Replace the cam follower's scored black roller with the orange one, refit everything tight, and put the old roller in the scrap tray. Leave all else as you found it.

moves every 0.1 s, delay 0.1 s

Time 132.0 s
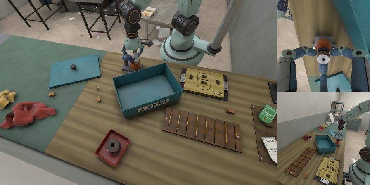C557 R485634392499600502435501424040t500472632i524514633m476514632e549523428

R500500500500445498500
R500500500501445499500
R500500500501446499500
R500500500500446499500
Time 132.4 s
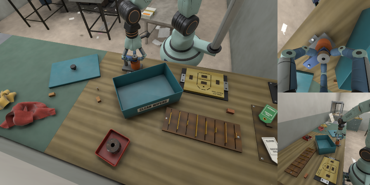C557 R485634392500600502512502401040t500472632i524514633m476514632e549524428

R500499500500446499500
R500499500501445499500
R500500500501446498500
R500500500501446498500
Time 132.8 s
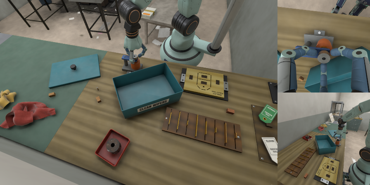C557 R485634392499600503587502451040t500472632i524514633m476514632e549524428

R500500500500445499500
R500500500500449499500
R500500500500468499500
hold
